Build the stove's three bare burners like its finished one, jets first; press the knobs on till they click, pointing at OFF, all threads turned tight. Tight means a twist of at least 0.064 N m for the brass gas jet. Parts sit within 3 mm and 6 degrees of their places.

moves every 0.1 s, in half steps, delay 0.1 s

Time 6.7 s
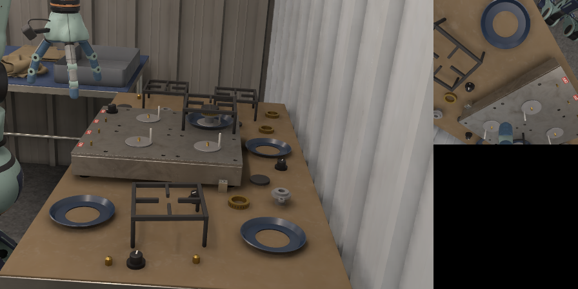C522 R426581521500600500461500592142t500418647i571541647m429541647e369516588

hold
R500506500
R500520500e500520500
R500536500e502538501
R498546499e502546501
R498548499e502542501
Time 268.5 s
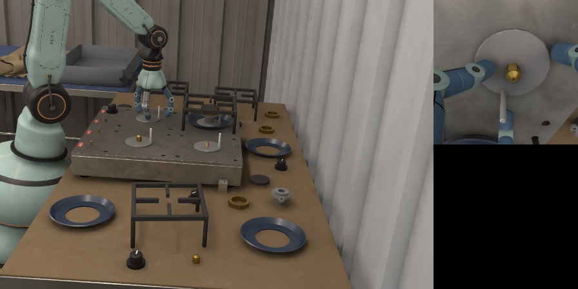C522 R456640652499600501523500597072t500479646i548528647m452528647e396529612

R501500514500394500500
R487500518500434500500
R479500520500486500500
R490500513500546500500
R505500503500592500500
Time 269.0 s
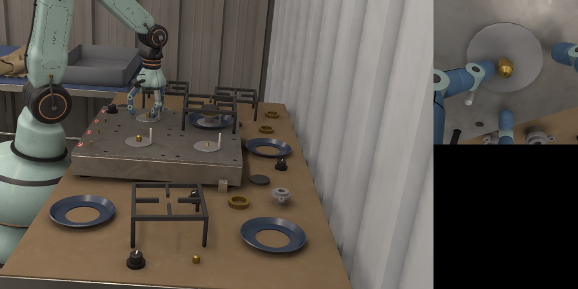C522 R455640656499600500443500582072t500479646i548528647m452528647e398529613

R510502494500612500500t500503500
R507502492500616500500t500505500
R505500491500616500500t500506499
R504500493500616500500t500506498
R503500495500616500500t500507497
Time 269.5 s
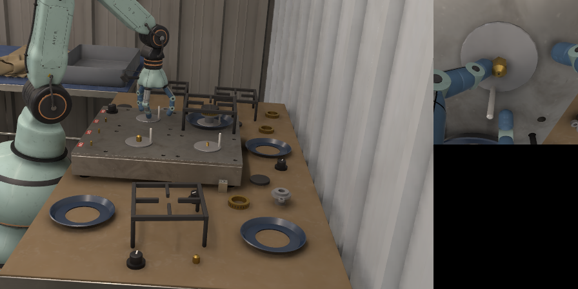C522 R456640655500600500539500592073t500479648i548528647m452528647e398529613

R503500495500616500500t500507496
R503500495500616500500
R502500497500616500500t500507496
R502500497501616498500t500507496
R502500497501616498500
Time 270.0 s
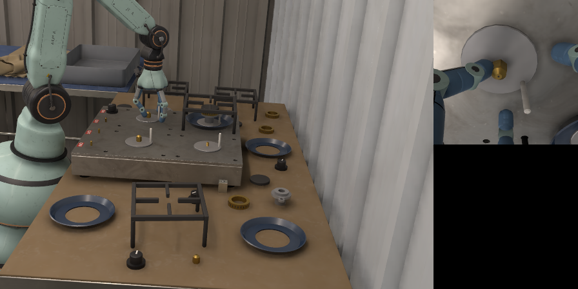C522 R456641653500600500600500509073t500478646i548528647m452528647e397529613

R503498495501616498500t500508497
R504498493501618498500t500509498
R504498493500616500500t500507500
R502498492500616500500t500507500
R499500490500616500500t500508499
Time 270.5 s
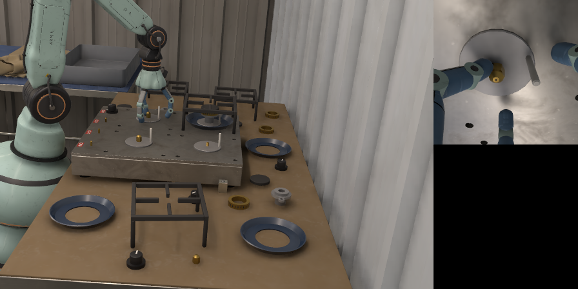C522 R455640652500600500554500416074t500477647i548528647m452528647e396528612

R494500490500616500500t500510497
R491502492498616499500t500510495
R489502491498608499500t500508495
R492500493500566500500t500505496
Rt500505496
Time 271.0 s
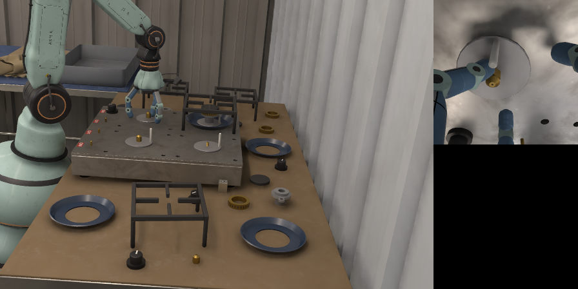C522 R454641650501600500452500412072t500479647i548528647m452528647e394528611

R497500498499504502500t500506496
R497500498t500506497
R500498500500494500500t500507498
R507498513500456500500t500507500
R515498527500416500500t500506500
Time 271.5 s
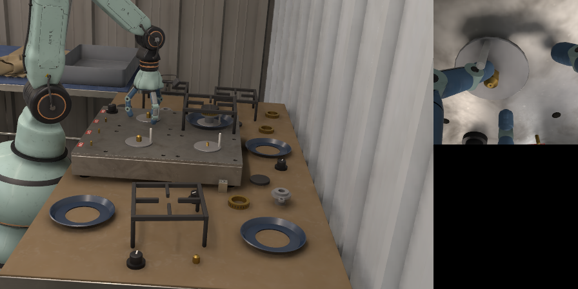C522 R454641650500600500444500417072t500479646i548528647m452528647e394528611

R509500525500398500500t500504501
R497500514500396500500t500498501
R491498504503396499500t500495501
R491500500503398499500
R492500498500398500500t500497500
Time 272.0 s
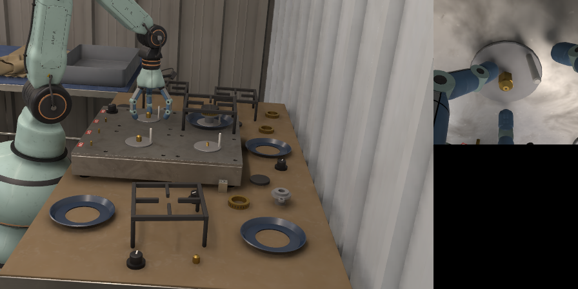C522 R455640655501600500531500405070t500482647i548528647m452528647e396529612

R493500496500398500500
R494500494500396500500
R496500491500396500500
R500500491500396500500
R503500490500398500500
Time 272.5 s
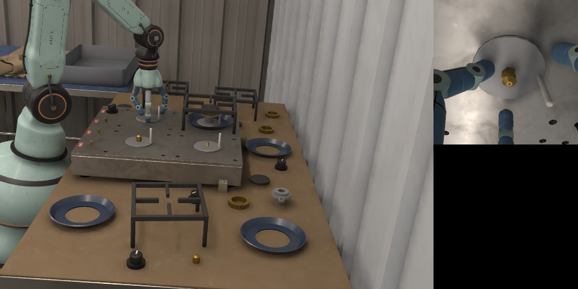C522 R453640653501600500596500473072t500479647i548528647m452528647e394528611

R507500492500398500500
R507500495500396500500
R511500497500398500500
R512500500500398500500
R510500503498396499500
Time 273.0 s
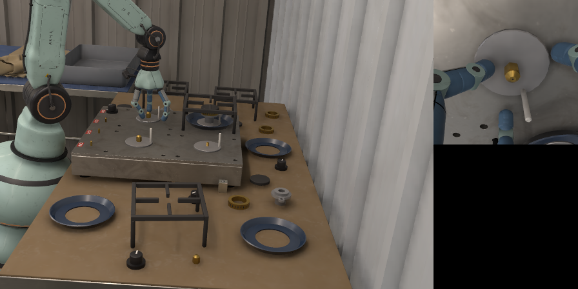C522 R455640652500600501576499565072t500479647i548528647m452528647e395528612

R509500508498404499500
R506500522500440500500
R502500529500486500500
R502500517500540500500
R503500499500584500500
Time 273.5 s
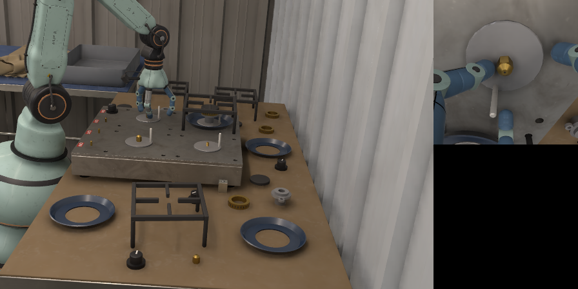C522 R457640656500600500521500598072t500479647i548528647m452528647e398529613

R502500492500602500500t500504499
R500500491500604500500t500506498
R499500493500604500500t500508497
R499500493502608501500t500510496
R498500495501606498500t500511496
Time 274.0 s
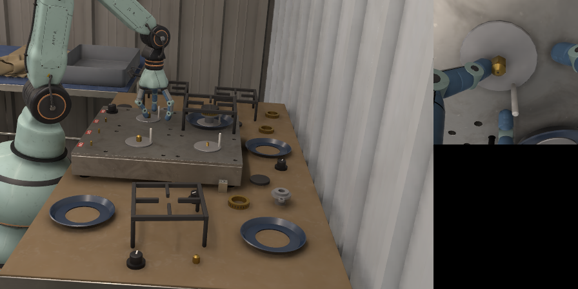C522 R457640653500600500589500545073t500477647i548528647m452528647e398529613

R499500497501606498500t500511495
R500500500500604500500t500511496
R503498499500606500500t500510496
R505498498501606498500
R505498496501606498500t500509497
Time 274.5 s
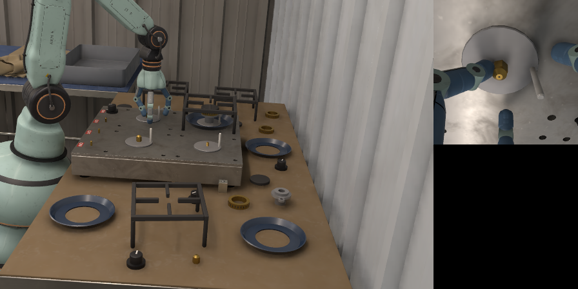C522 R455641652499600500587500450072t500479647i548528647m452528647e396529612

R504500493501606498500
R502500492500606500500t500510496
R499500490498604499500t500511496
R494500490498604499500t500512495
R491500491500606500500t500512495
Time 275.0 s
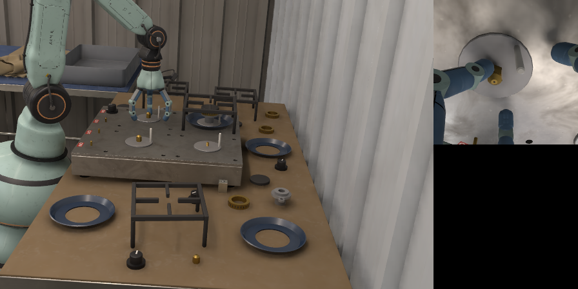C522 R455641651500600500506500400073t500478647i548528647m452528647e395528612

R489500491500598500500t500512495
R491500492499562502500t500511495
R496500495499516502500
R506500510500470500500t500511495
R511500522500436500500t500510496
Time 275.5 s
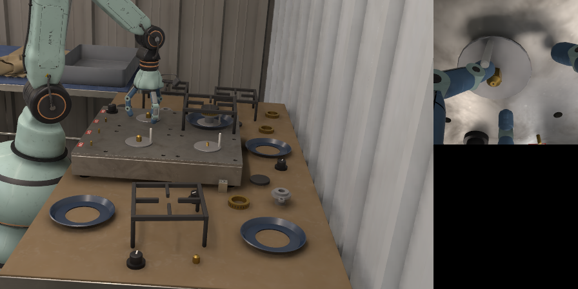C522 R454641651500600500444500417072t500479646i548528647m452528647e394528611

R503500515500420500500t500505498
R493502505500422500500t500496502
R491500500500454500500t500489504
R497500498500484500500t500488504
Rt500493502
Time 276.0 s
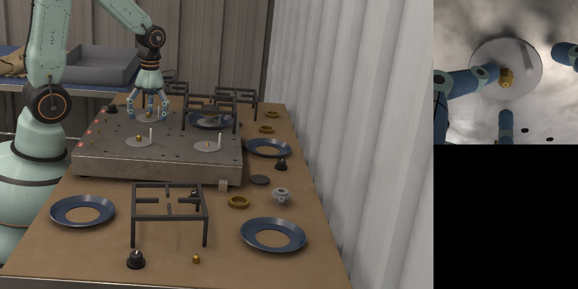C522 R454641654500600500501500400070t500482645i548528647m452528647e396529612

Rt500499500
Ri492495500m508495500
Ri493496501m507496501
Ri494496501m506496501
Ri495497501m505497501
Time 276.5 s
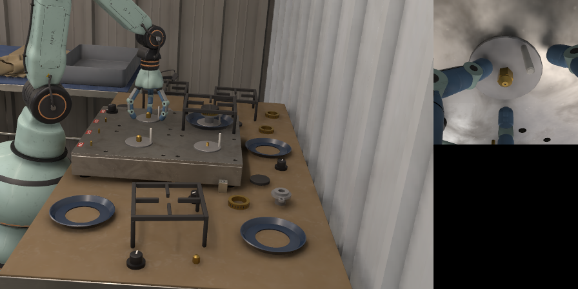C522 R454641654500600500502500400066t500477647i543525647m457525647e396528612

Ri494496501m506497501
Ri494496500m506496500
Ri494496500m506496500
Ri494496500m506496500
Ri494497500m506497500
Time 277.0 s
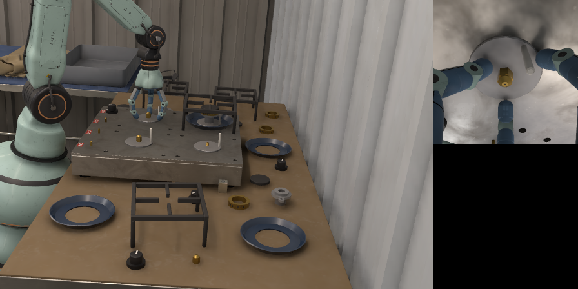C522 R454641654500600500502500400053t500477647i535520648m465520648e396528612

Ri494497500m506497500
Ri494497500m506497500
Ri494497500m506497500
Ri494496499m506496499
Rt500506500i493496499m507496499
